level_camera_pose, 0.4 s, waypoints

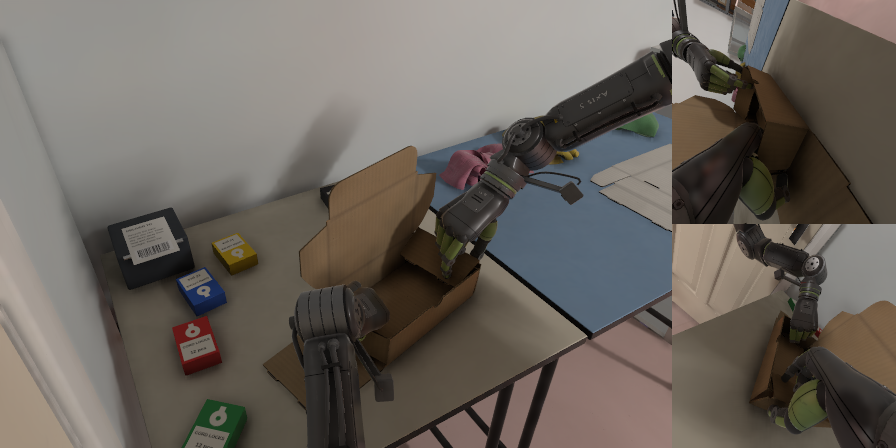R 185 562 647, -12 99 -1, -83 -11 -55, 22, tips 16 21 124, 15 73 125, 7 44 70, -10 41 62, -22 40 57. L -1 614 547, -33 87 36, -76 -2 -65, 0, tips 10 -33 109, 20 -45 105, 6 -46 63, -10 -43 53, -22 -42 50. Base. Camera 616, -2 59 81, 100 3 0
R546640412488599499417489445022t500500500i500500500m500500500r500500500l500500500 L500654387467587536424498435000t500500500i500500500m500500500r500500500l500500500 B500500500

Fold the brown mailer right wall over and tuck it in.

R545643412492599493418489444007t499506499i501496499 L500658386470589533424499435000t510477486i503511491m500501500r500500502l501501501
